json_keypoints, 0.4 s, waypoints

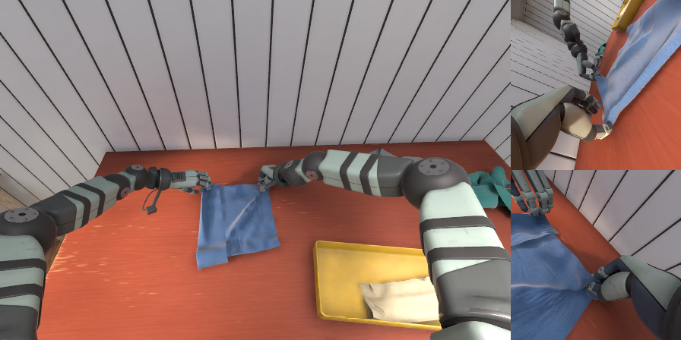R 600 -52 879, -6 24 -97, 97 25 0, 0, tips 12 38 103, 19 43 106, 3 38 106, -11 38 102. L 601 145 881, 25 -38 -89, -6 91 -40, 30, tips 13 -18 104, 17 -60 105, 3 -61 105, -11 -61 102. Base. Head -3 50. Camera 133 -3 1530, 64 -3 -77, -5 -100 0
{"right": {"points": [607.4, -80.8, 995.1, 590.7, -54.4, 878.8, 610.1, -49.4, 878.9], "thumb": [12.4, 38.2, 102.7], "index": [18.8, 42.8, 105.7], "middle": [2.8, 38.4, 105.7], "ring": [-10.7, 38.3, 102.3]}, "left": {"points": [570.4, 190.4, 988.1, 599.0, 168.0, 871.0, 602.1, 122.1, 891.3], "thumb": [12.8, -17.9, 104.3], "index": [17.4, -60.5, 104.9], "middle": [2.9, -61.1, 105.3], "ring": [-10.7, -60.8, 102.0]}, "base": [0.0, 0.0, 0.000], "head": [-0.051, 0.872]}

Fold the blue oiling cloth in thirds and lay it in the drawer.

{"right": {"points": [607.3, -80.5, 995.2, 590.5, -54.2, 878.9, 609.9, -49.2, 879.0], "thumb": [18.6, 70.9, 79.6], "index": [14.5, 18.3, 91.5], "middle": [5.1, 25.9, 96.9], "ring": [-10.7, 38.2, 102.3]}, "left": {"points": [567.9, 206.3, 1003.9, 592.7, 188.1, 885.2, 598.8, 142.2, 904.1], "thumb": [12.6, -18.1, 104.2], "index": [17.5, -60.2, 104.8], "middle": [3.0, -61.0, 105.3], "ring": [-10.7, -60.8, 101.9]}, "base": [-0.2, 0.0, 0.000]}
